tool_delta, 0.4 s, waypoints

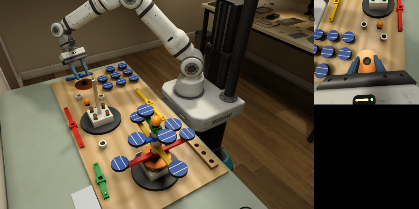R -351 596 962, 39 81 -44, -75 0 -66, 42. Camera 1508, 0 63 78, 100 0 0

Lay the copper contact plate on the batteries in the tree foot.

R490499515
